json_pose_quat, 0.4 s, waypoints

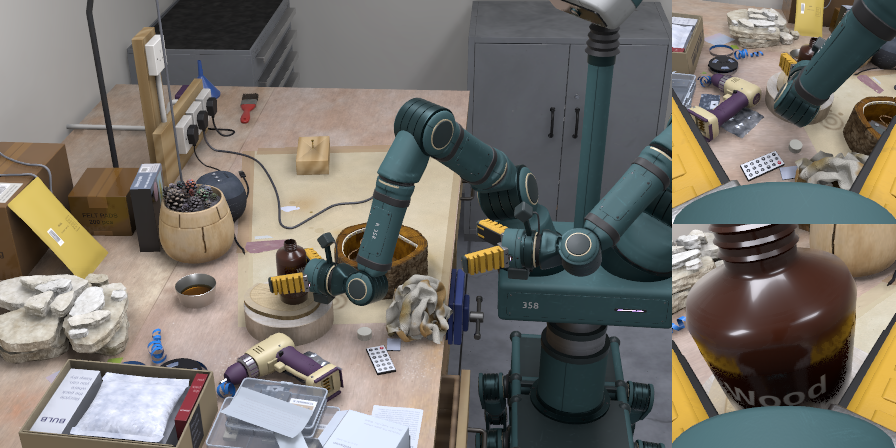R 312 -634 1027, -39 -92 -9, -92 39 0, 87. L 471 -250 1201, -18 -98 -9, -98 18 0, 87. Camera 1993 -216 2120, -85 -16 -50, -16 99 -4
{"right": {"position": [0.312, -0.634, 1.027], "rotation": [0.562, 0.409, -0.614, 0.374], "gripper": 0.087}, "left": {"position": [0.471, -0.250, 1.201], "rotation": [0.519, 0.471, -0.567, 0.434], "gripper": 0.087}}

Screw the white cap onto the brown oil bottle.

{"right": {"position": [0.344, -0.534, 1.049], "rotation": [0.415, 0.520, -0.694, 0.276]}, "left": {"position": [0.471, -0.250, 1.202]}}
